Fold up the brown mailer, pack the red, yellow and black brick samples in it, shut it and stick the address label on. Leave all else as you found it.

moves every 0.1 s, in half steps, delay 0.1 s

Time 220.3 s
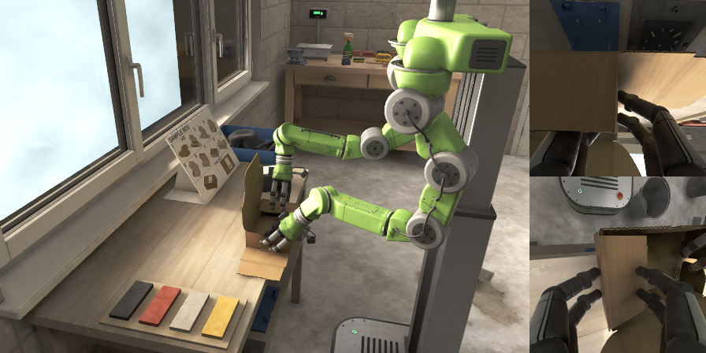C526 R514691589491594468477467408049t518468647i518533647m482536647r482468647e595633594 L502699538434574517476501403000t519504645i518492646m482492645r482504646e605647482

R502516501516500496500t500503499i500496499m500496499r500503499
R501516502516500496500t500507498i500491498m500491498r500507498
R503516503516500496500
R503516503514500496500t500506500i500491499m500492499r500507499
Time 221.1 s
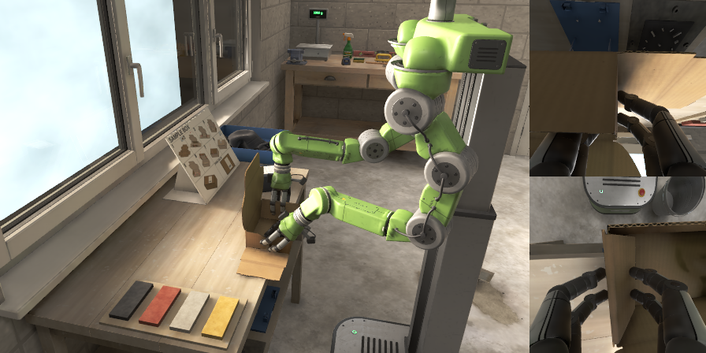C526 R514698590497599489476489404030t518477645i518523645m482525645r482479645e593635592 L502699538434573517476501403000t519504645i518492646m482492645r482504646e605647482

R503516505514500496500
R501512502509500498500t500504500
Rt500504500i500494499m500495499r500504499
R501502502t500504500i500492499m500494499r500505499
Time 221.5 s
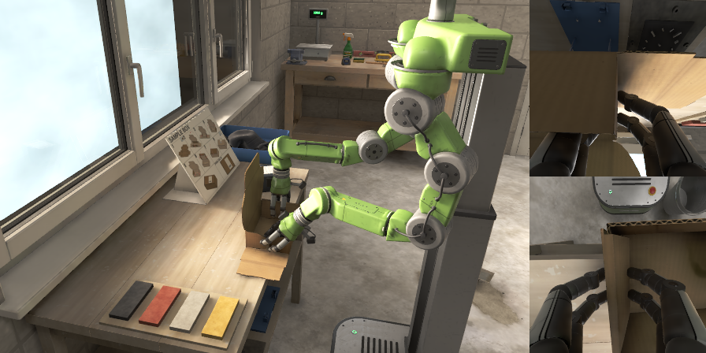C526 R514700591499600497476497403024t518481645i518520645m482522645r482483644e592635591 L502699538434573517476501403000t519504645i518492646m482492645r482504646e605647482

R502500501t500504499i500491498m500493499r500507499 L502500501500500500500
Rt500504498i500490497m500492498r500507498
L500500500
hold
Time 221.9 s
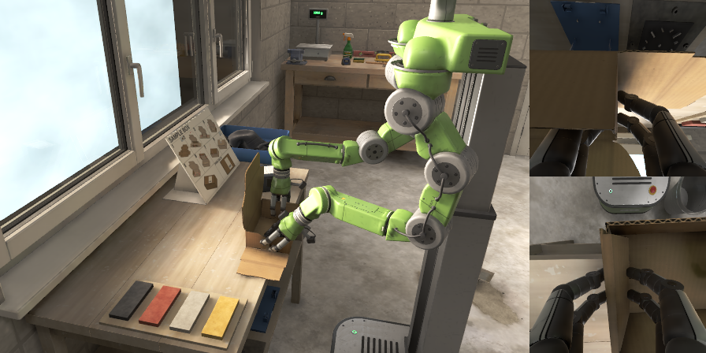C526 R514700591499600498476498403021t518482645i518519645m482520645r482483645e592635591 L502699538435574517476501403000t519504645i518492646m482492645r482504646e605647483

Ri500492498
L502502501t499474483i500540470m500538471r500462471
R501504502502500499500 L501504502500500506500t499480488i500534478m500532479r500468479
R501506504505500497500 L499506502500500508500t500484492i500528483m500526484r500474485
Lt500487494i500524487m500522488r500478488
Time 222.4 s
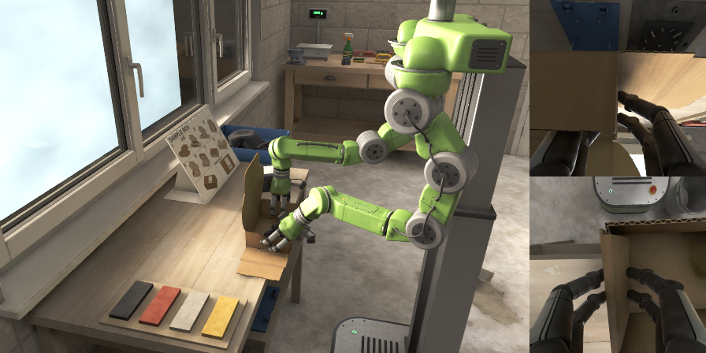C526 R514700591499600498476498403021t518482645i518519645m482520645r482483645e592635591 L502699538435574517476501403000t518504645i518492646m482492645r482504646e605647482

Rt500504499 Lt500489495i500521489m500520490r500481490
Rr500508497 Lt500490495i500519490m500517491r500483491
Lt500491496i500518492m500516492r500484492
Rt500509496i500484494m500485495r500515494 Lt500492496i500516492m500515492r500486493
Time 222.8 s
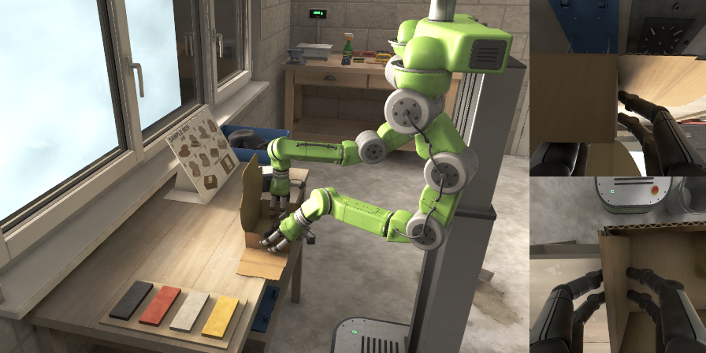C526 R514701591500600500476500403020t518482645i518519645m482520645r482483645e591635591 L502699538433572517476500403000t519505646i518492646m482492646r482505646e605647482

R503502503504500499500t500515493i500476489m500477490r500523489 Li500515493m500514493
R501500502506500500500t500516493i500475489m500476490r500524488 Lt500492497r500487494
R501498502502498501500t500516493i500475489r500525488 Li500514493
R502494501495498503500t500515494r500524488
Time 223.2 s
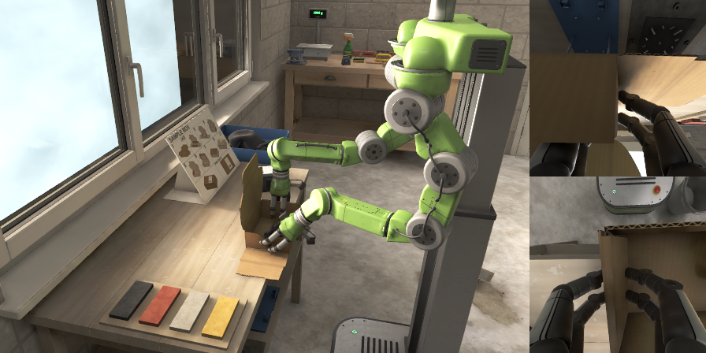C526 R515701591501600501476502403017t518484644i518517644m482518644r482485644e591635591 L502699538433572517476500403000t519506646i518492646m482491646r482505646e605647482

R502492501491500502500t500514494i500481492m500483493r500523488 Li500514494m500513494
R499492502491500502500t500515494i500479491m500482492r500525488 Li500513494
Rt500516493i500477489m500480491r500525487 L502504501r500488494
Rt500516492i500475486m500477488r500526485
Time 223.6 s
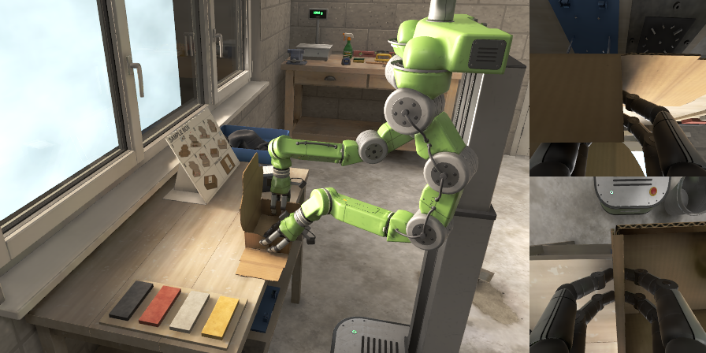C526 R515700592500600497476497403004t518491643i518510643m482511642r482491642e592635591 L502699539432572517476500403000t519506647i518492646m482491646r482505647e606647482

Rt500516491i500473485m500476487r500526484
Rt500517490i500472484m500475486r500527483
R502500499502500501500
R502502499506500500500t500514492i500477487m500479489r500523486
R501506498511500497500t500510495i500482491m500485493r500518491
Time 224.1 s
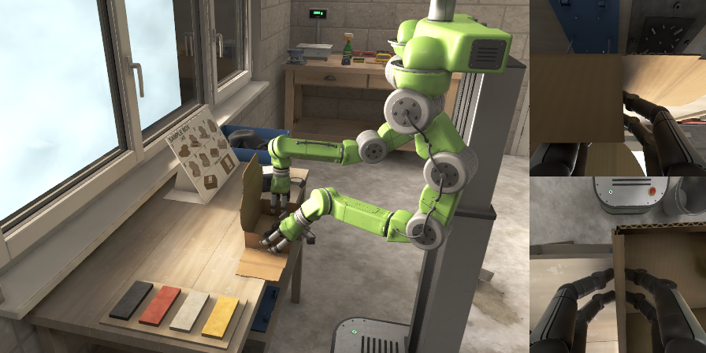C526 R515700592500600497476497403003t518491643i518510643m482511643r482491643e592635591 L502699539432572517476500403000t519506647i518492646m482492646r482506646e606647482

R501506498516500496500t500507497i500486494m500489496r500514494
R501506498516498496500t500505498i500490496m500493497r500511495
R502508499516498496500t500504498i500493497m500495498r500509495
R502508499513500498500t500504498i500494498m500497499r500508496
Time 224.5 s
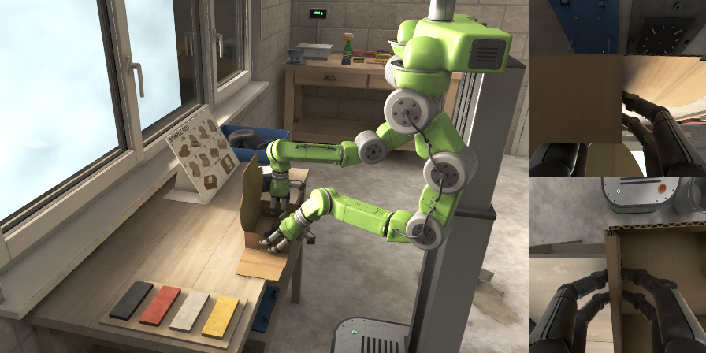C526 R514701592502600507476507403004t518490644i518510643m482511643r482490644e590635590 L502699539432572517476500403000t519506647i518492646m482492646r482506646e605647482

R502508499509500498500t500503499i500495499m500498500
Ri500496499m500499500r500508497
Rt500503499i500497500m500499500
Rm500499500r500507497
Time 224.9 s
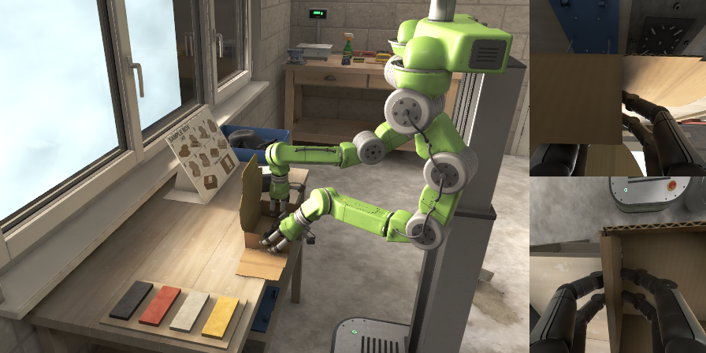C526 R514701592503599514476514404005t518489644i518510643m482511643r482490643e589635589 L502699539433572516476500403000t519506647i518492646m482492646r482506646e605647482

R502504501498500499500t500502499i500498499m500499500r500505498 L502502499t500495497i500508496m500508496r500492496
R503500503489500501500t500501500i500499500r500501500 L502498499t500499499i500502499m500502499r500498499
R503494503484500504500t500499500i500500499m500501500r500499500 L502494499t500501500i500499500m500499500r500501500
R503488503482500505500t500498500i500501500r500498500 L502490501t500501500i500499500m500499500r500501500
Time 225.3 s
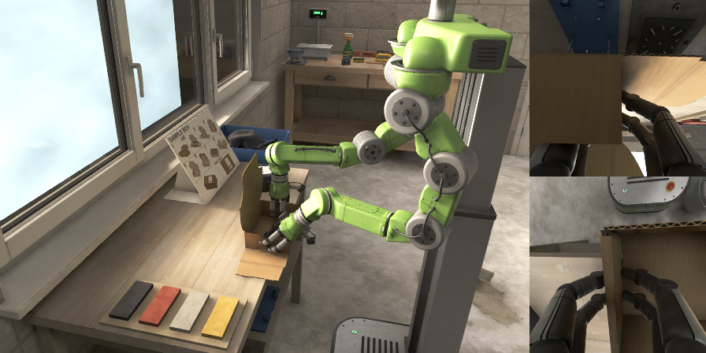C526 R514701592503599511476511404007t518489644i518511644m482512644r482490643e589635589 L502699539433572516476500403000t519506647i518491646m482491646r482506647e605647482

R503474503484500506500t500497500i500501500m500502500r500498500 L500480500498500491500t500502500i500498500m500498500r500502500
R504440501t500497500i500502500m500502500r500497500 L499454498495502465500t500503500i500498500m500498500r500502500
R498414493t500492501i500508501m500508501r500492501 L498432493492506441500t500508500i500493500m500493500r500508500
R490424470500500506500t500489502i500512502m500511502r500488502 L497428482491518437500t500512500i500488500m500488500r500513500
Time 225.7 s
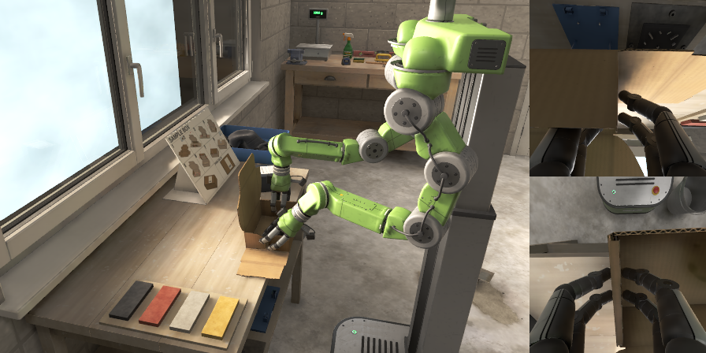C526 R515697592500600501476501403010t518486644i518513644m482514644r482487644e592633591 L502697538437576516476500403003t519508647i518489646m482489646r482508647e603646485

R480454446502500513500t500489502i500512502m500511502r500488502 L495442467491534445500t500516500i500484501m500483501r500517500
R475488428504500516500m500508502 L495464446493554459500t500515500i500484501m500483501r500517500
R475522428504500516500i500505501r500495501 L497480430498568470500i500490500m500490500
R483562451503500511500 L504490422500572477500i500496500m500496500r500506500
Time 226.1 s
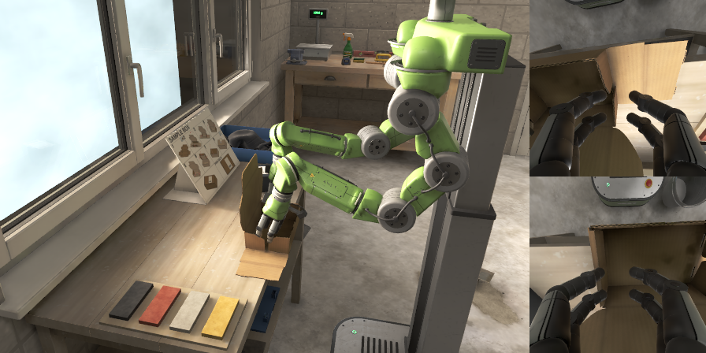C526 R510684582492600502476500403035t518474646i518525646m482525646r482475646e592630589 L502684532478596519455507411036t519525647i518474647m482473647r482524647e587642495

R490586476t500499500 L510492420502574478500
R495576495m500501500 L521498421502570480500
R498554499 L532508416501560482500
R502536501 L545526409499534489500
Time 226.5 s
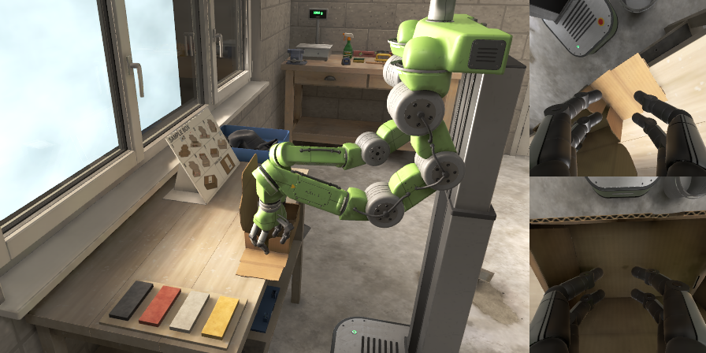C526 R508698575488599504476501403039t518473646i518527646m482527647r482473646e591635587 L504683517502597525422517440044t519530647i518470647m482469647r482530647e577638495

R504524501e502508501 L548538412499512496500e531494492
R506520502i500502501e504512501 L532528445
Rt500500501e504512501
hold
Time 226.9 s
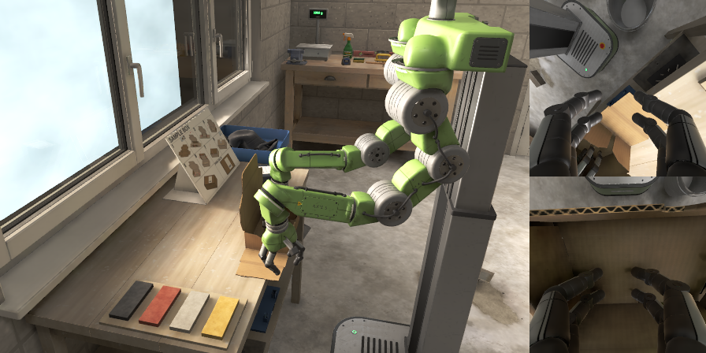C526 R507702575486599504476500403039t518472646i518526645m482528647r482472646e591637587 L514688499513596524412523458044t519530647i518470647m482469647r482530647e581636494

Ri500503502
L500500500
Ri500503502
Rt500500501i500504502 L506520493
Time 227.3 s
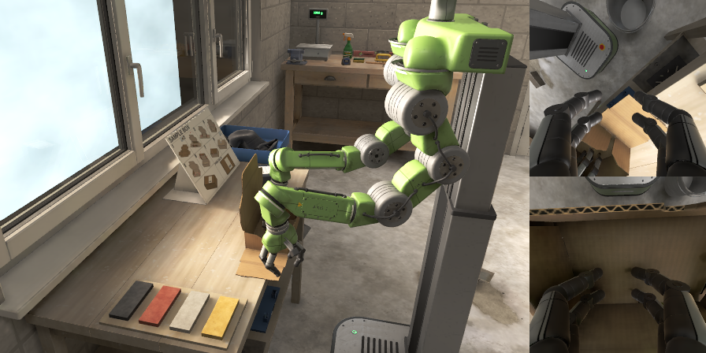C526 R507702575487599504476500403039t518472646i518526646m482528647r482472646e590637587 L514689499514596523412523458044t519530647i518470647m482469647r482530647e581637494

R506522502 L514552487500498500500
L515568485
Ri500505503 L509564492
L503558497
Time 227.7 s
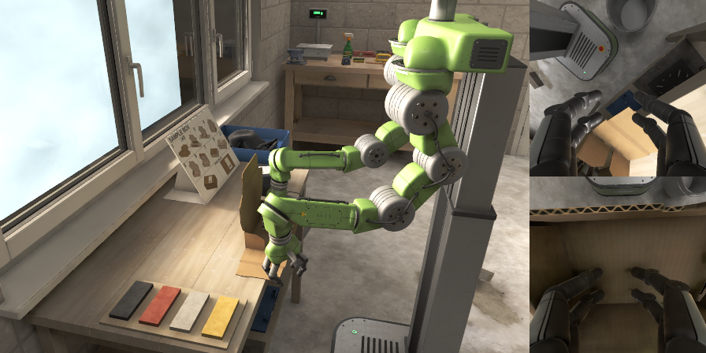C526 R507702575487599504476500403038t519472646i518526646m482528647r482472646e590637587 L516696497514596524413523457044t519530647i518470647m482469647r482530647e583641494

Rt500500501i500506503 L499554502498498501500
R505524504 L500536515
Ri500507503 L505514535
L505484539
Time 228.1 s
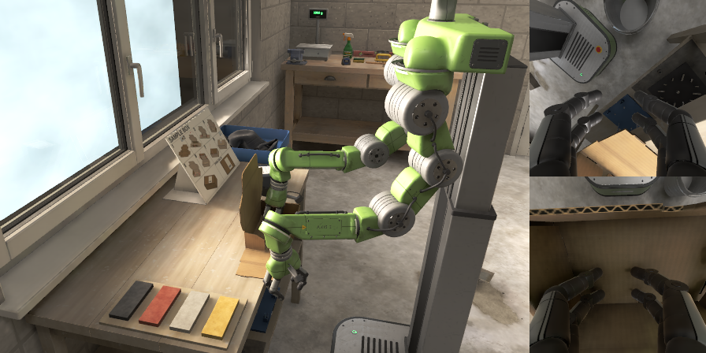C526 R507702575487599503476500403038t519472647i518526646m482528647r482472646e590637587 L516708496514596523413523456044t519530647i518470647m482469647r482530647e584645494

Ri500508503 L504456530
L502438521506512502500
L501430519511530505500
Ri500509503 L499434518516548511500
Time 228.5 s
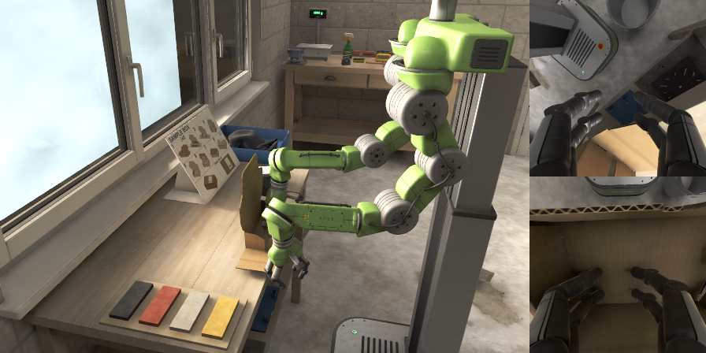C526 R507702575487599503476500403038t519472647i518526646m482528647r482472646e590637587 L517701503513596524412522458044t519530647i518470647m482469647r482533647e586642495

L497448518517560513500r500497500
Rt499501501i500510503 L495460517518564518500
L491466518519564520500r500497499
R506524502i500510503 L478470525517554521500
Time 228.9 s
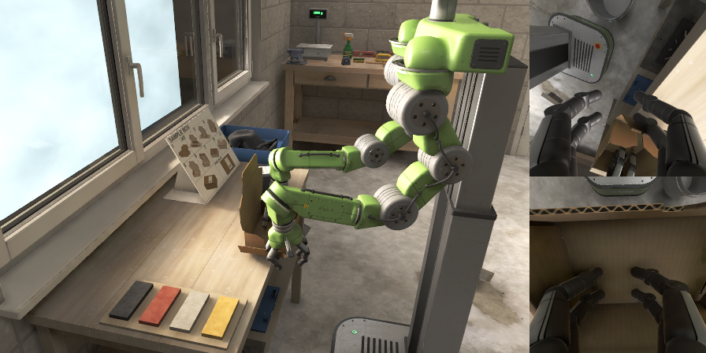C526 R507702575487599503476500403038t519472647i518526646m482528647r482472646e590637587 L517689507513595530401514498044t519530647i518470647m482469647r482531647e585639494

Ri500510503 L463476535515542521500
L450480544510522515500
Ri500511502 L444482544504504507500r500501500
Rt500499500 L450486538501482496500
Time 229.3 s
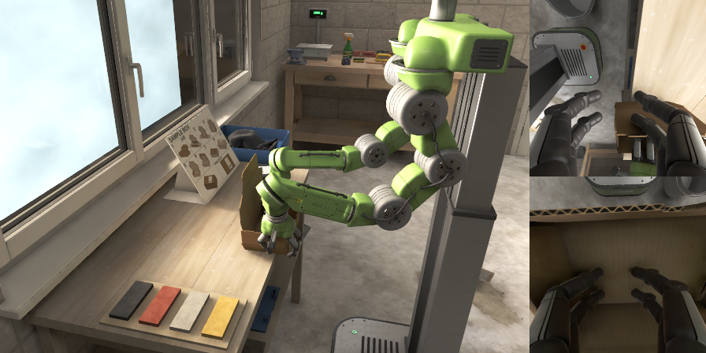C526 R507702575487599503476500403038t518473647i518527646m482528647r482472646e590637587 L510684514509593536404499529044t519530647i518470647m482469647r482528646e580640494

L463490527498462487500r500502501
Ri500511503 L477494514497448482500
Rt500499501 L487496509496440478500m500501500
Ri500512503 L492498506495438476500
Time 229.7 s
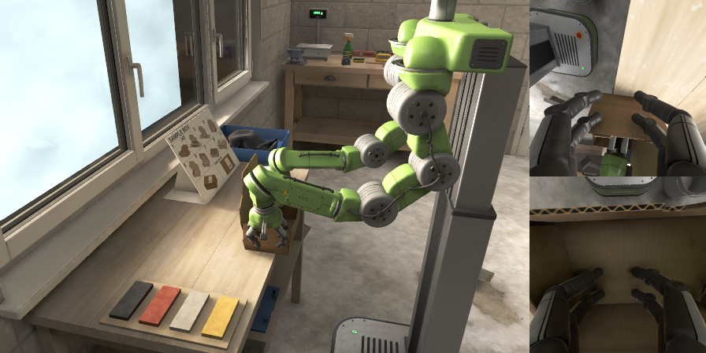C526 R507702575487599503476500403039t518473646i518527646m482528647r482472646e590637587 L503681519508593536401504511044t519530647i518470647m482469647r482529646e573638495

L494500507495438476500
L493500509497436474500
L493500510497436474500
Rt500498501i500513503 L493498510497436474500
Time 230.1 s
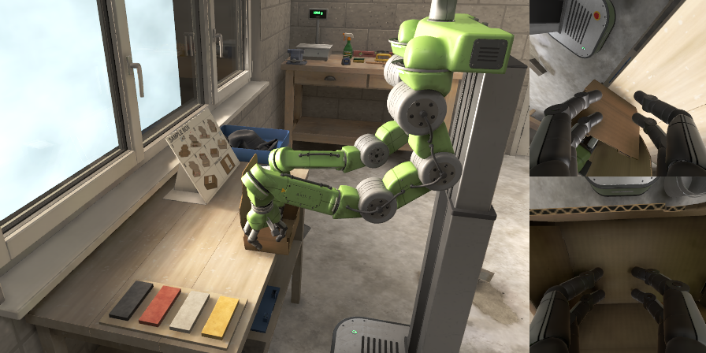C526 R507702575487599503476500403038t519473646i518527646m482528647r482472646e590637587 L501681521508593537408521466044t519530647i518470647m482469647r482530647e572635495

L494498513497438474500
L496498515498438472500
L496498520498438472500
Rt499498501 L497498524499444475500t500503500i500497500m500497500r500503500
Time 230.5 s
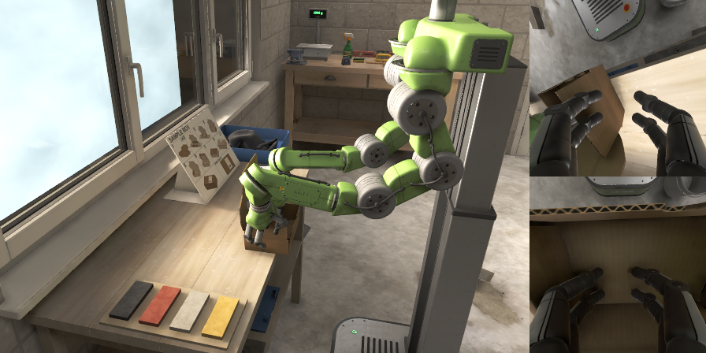C526 R507702575487599503476500403038t519473646i518527646m482528647r482472646e590637587 L500681523508592539439535429044t519530647i518470647m482470647r482530647e571631496

Ri500514503 L500498529500454479500
L504500537499470487500m500496500
L508504544500488494500t500500499i500500499r500500499
Rt500497501i500515504 L510510546t500501500i500498500m500496500r500501500
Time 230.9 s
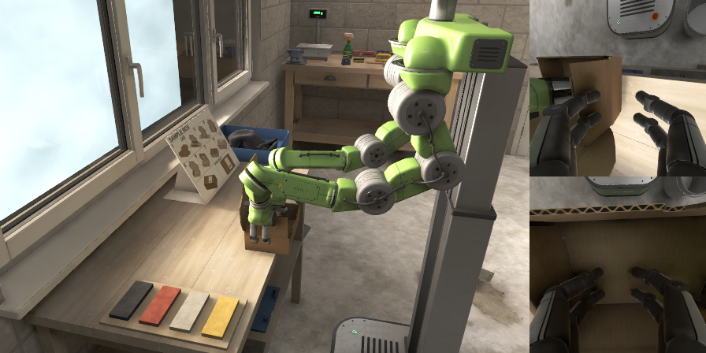C526 R507702575487599503476500403038t518473646i518527646m482528647r482472646e590637587 L500680529508591541478542412049t519533647i518468647m482468647r482533647e571629496

L508514544500500500500m500497500
L507520540
L508528536i500496500m500495500r500501500
Ri500516503 L506532529496500501500i500495500
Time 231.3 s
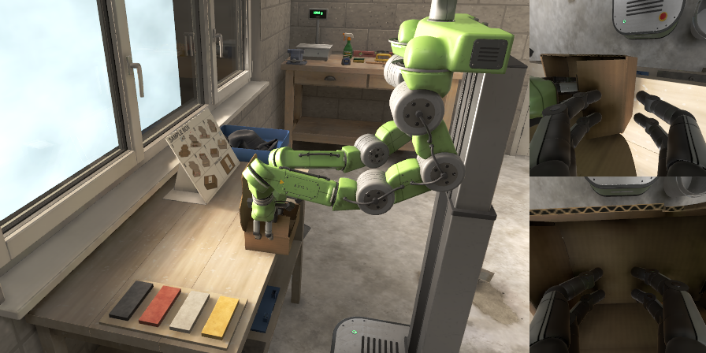C526 R507702575487599503476500403038t518472647i518526646m482528647r482472646e590637587 L502683538509591541480542411049t519534647i518469646m482468646r482533647e572630498

Ri500517503 L503536520489500503500i500495501
R506524502 L499528510489500503500i500495501m500501500
L499514504493500502500
Ri500517503
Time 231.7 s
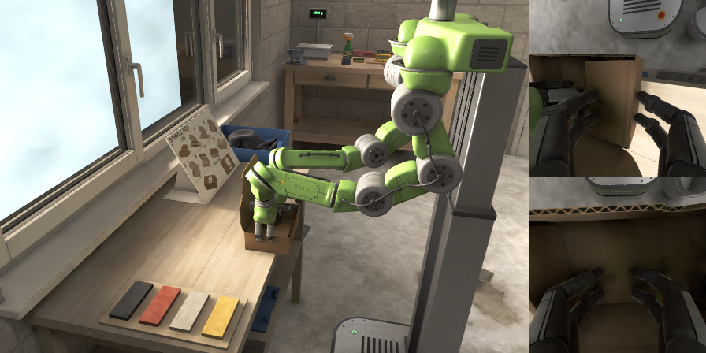C526 R507702575487599503476500403038t518473646i518527646m482528647r482472646e590637587 L503689543508593536479537409053t519534647i518465647m482464646r482534647e572633499

Li500499501
Rt499497502i500517503 Lt500499500i500499500r500499500
Rt499496502 L498504499496500501500t500498500i500505500m500504500r500498500
Ri500518503 L499510498491500504500t500497500r500497500
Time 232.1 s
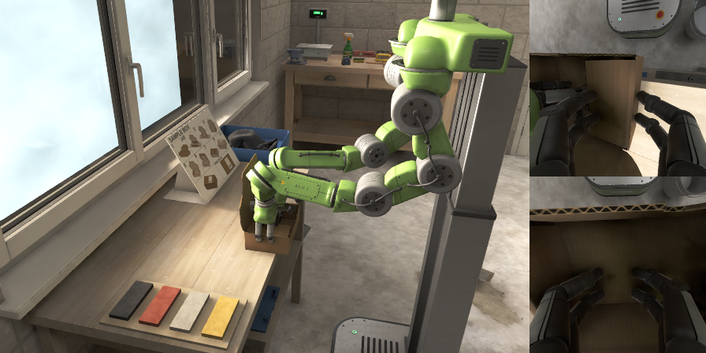C526 R507702575487599503476499403038t518473646i518527646m482528647r482472646e590637587 L503689543507593535479536409055t519534647i518463647m482465646r482534647e572633500

L499516498486500504500t500496500r500496500
L499518498485500502500t500499500i500506500m500505501r500496500
L498516499485500502500r500495500
Rt500495501 L499516498484500504500t500499500i500502500m500501500r500499500
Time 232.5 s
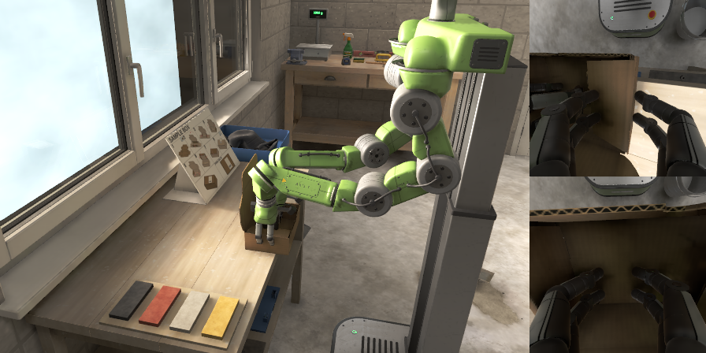C526 R507702576487599503476500403038t518473647i518528647m482528647r482472646e590637587 L503692542505596527478528406048t519530647i518466647m482468647r482530647e572633500

L499516498484500504500t500494499i500505499m500505499r500495499
Rt500494501i500518503 L499518498487500502500t500492498i500508498m500508498r500492498
L497518497487500502500r500493498
L497518495486500504500t500495499i500508498m500508498r500493498
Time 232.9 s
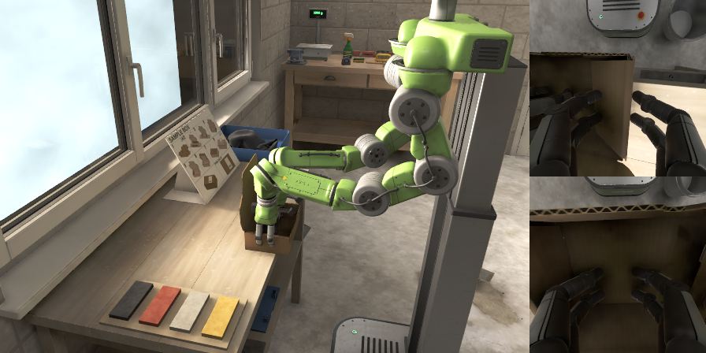C526 R507702576487599503476500403039t518473647i518527647m482528647r482472646e590637587 L503695541503599517478517404040t519526646i518470646m482471646r482526646e572634502

L497518495486500504500
Ri500519503 L497518497487500502500m500505499e498510508
Rt500494501 L497518497487500502500r500498500e496510507
Re506502500 L499518496487500502500t500497500i500505500m500505500r500496500e498506508
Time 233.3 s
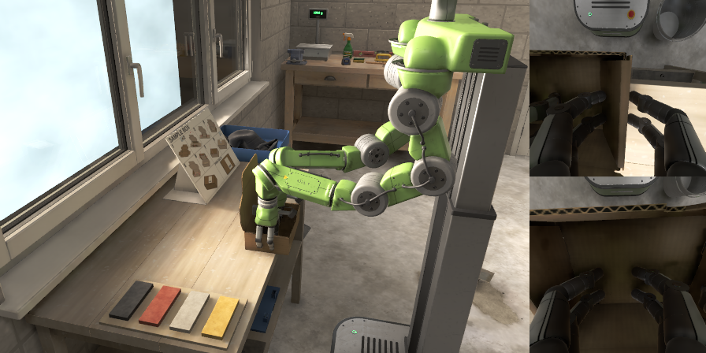C526 R507702576487599503476499403039t518473647i518527647m482528647r482472646e590637587 L502698540501600507477507403029t519521645i518476645m482477645r482520644e571635503

Rt500493501 L499514498489498503500t500496500i500506500m500506500r500495500e498502506
Lt500496499i500506499m500507499r500495499e499500504
R506524500502500501500 L499504498498500499500t500495499i500508498m500508498r500493498
Ri500520503 Lt500495499i500509498m500509498r500492498
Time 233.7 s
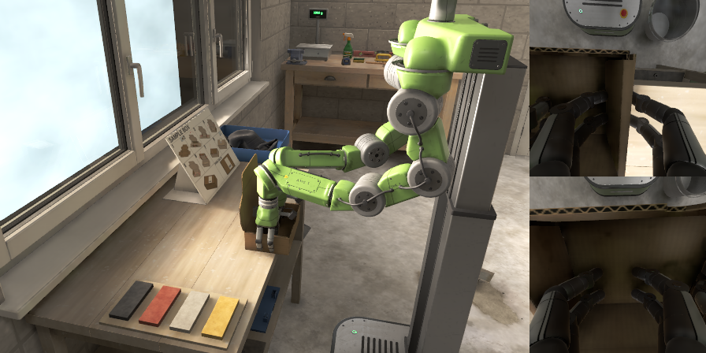C526 R507702576487599502476499403039t519472646i518527646m482528647r482472646e590637587 L502701540499600500478500402023t519518645i518479645m482479645r482517645e571636504

Lm500509498r500492498
R498500499500500500500t499494502 L498502499i500509498
Lm500509498
R498504499t500501500
